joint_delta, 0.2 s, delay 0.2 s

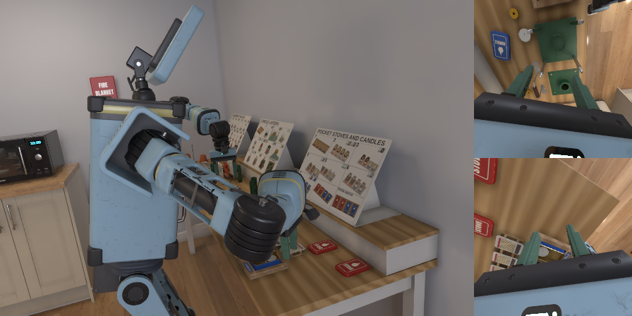R joints 60 61 -66 122 67 -89 107, 355 -286 905, 0 1 -100, -77 -64 0, 47. L joints 124 56 -123 132 88 -71 -40, 338 247 1002, 3 0 -100, -92 39 -3, 67. Torso joints 502. Base. Camera -12 -1021 1386, 30 93 -23, 94 -33 -10

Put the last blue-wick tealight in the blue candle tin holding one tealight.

R499500500499500500499500 L480577505463505473178500 B500500500
